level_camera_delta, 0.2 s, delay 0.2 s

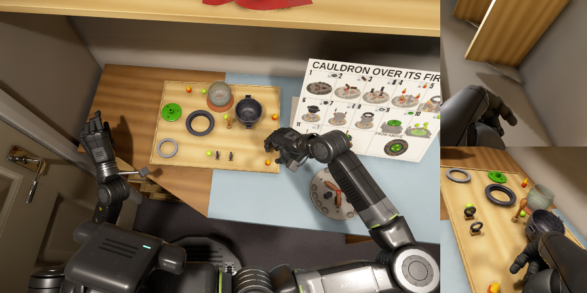R 129 857 315, -20 97 -14, -60 -1 80, 17, tips 14 24 124, 15 70 125, 7 43 74, -10 40 66, -22 39 59. L -388 774 405, -25 24 94, 9 97 -23, 22, tips 15 -21 124, 15 -72 125, 7 -43 74, -10 -40 66, -22 -39 60. Base. Camera 927, -4 93 37, 100 4 0

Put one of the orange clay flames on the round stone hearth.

R495528495499499500499t500500500i500500499m500500500r500500500l501500500 L500500500500500500501t500499500i500500500m500500500r500500499l501500499 B500500500
